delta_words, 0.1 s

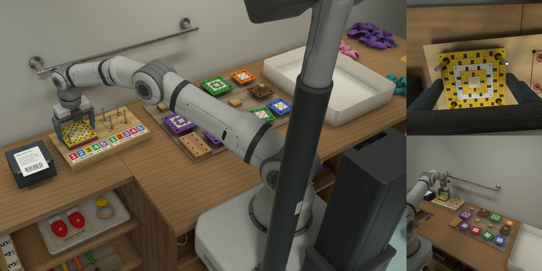R -414 939 1133, -3 100 4, 80 0 60, 106. Base. Camera 994, 1 64 77, 100 -2 0

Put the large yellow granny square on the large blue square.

R right 0 tipaway 0 open 4 B500500500
